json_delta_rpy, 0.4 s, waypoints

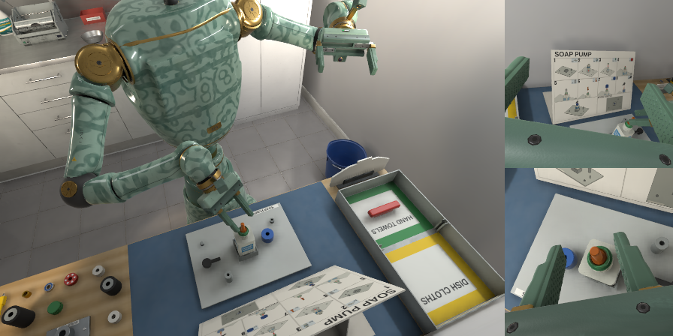R 499 -154 1037, 67 15 -73, 21 -98 -1, 48. L 486 195 1335, 70 -70 -15, -70 -71 4, 110. Base. Camera 796 -340 1670, -51 39 -77, 64 77 -3

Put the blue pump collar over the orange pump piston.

{"right": {"position": {"x": 13.0, "y": 44.9, "z": 32.6}, "rotation": {"roll": -3.1, "pitch": 12.4, "yaw": 13.5}}, "left": {"position": {"x": 0.1, "y": 0.2, "z": -0.2}}}
